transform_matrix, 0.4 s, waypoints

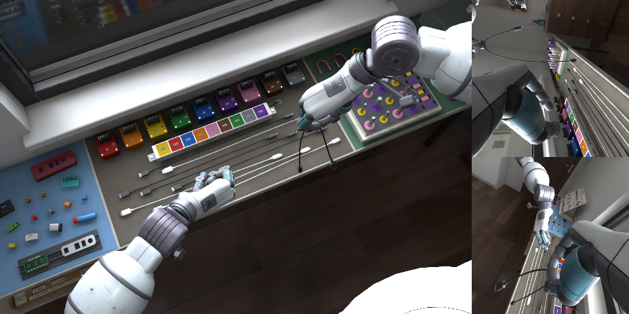R 485 -183 379, 0 1 -100, 13 99 1, 0, tips 23 49 134, 28 65 136, 9 56 79. L 534 57 180, 73 -21 -65, 15 98 -15, 13, tips 21 -35 153, 23 -81 155, 8 -54 93. Base. Camera 148 151 1299, 34 -14 -93, -39 -92 0
right matrix: -0.992 0.125 0.002 0.485 0.125 0.992 0.009 -0.183 0.000 0.009 -1.000 0.379; gripper: 0.000; thumb: 0.023 0.049 0.134; index: 0.028 0.065 0.136; middle: 0.009 0.056 0.079
left matrix: -0.670 0.150 0.727 0.534 -0.013 0.977 -0.213 0.057 -0.743 -0.152 -0.652 0.180; gripper: 0.013; thumb: 0.021 -0.035 0.153; index: 0.023 -0.081 0.155; middle: 0.008 -0.054 0.093
base: 0.000 0.000 0.000

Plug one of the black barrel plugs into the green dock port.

right matrix: -0.999 0.039 0.000 0.527 0.039 0.999 0.004 -0.183 0.001 0.003 -1.000 0.409; thumb: 0.026 0.061 0.127; index: 0.030 0.054 0.129; middle: 0.009 0.056 0.078
left matrix: -0.670 0.323 0.669 0.545 0.111 0.934 -0.340 -0.047 -0.734 -0.153 -0.661 0.181; thumb: 0.022 -0.035 0.153; index: 0.023 -0.081 0.154; middle: 0.009 -0.054 0.092
